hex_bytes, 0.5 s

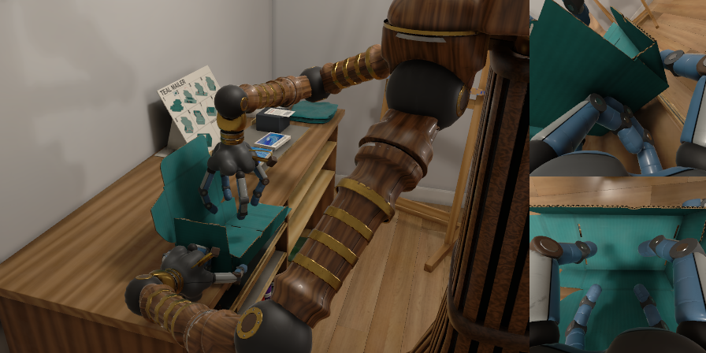R -84 664 1216, 0 100 0, -93 0 -36, 90, tips 0 -55 179, 55 0 179, 0 55 179, -55 0 179. L -136 758 1091, 39 31 87, 91 1 -41, 171, tips 0 85 174, -26 0 110, -7 -106 177, 16 0 140. Base. Camera 803, 0 43 90, 100 0 0

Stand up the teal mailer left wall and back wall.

B18B0455980080080089E8008008008008008008008008008008008007FD7FF7FB8008008004208007B385A8008008008BB80D7FD800800800800800800
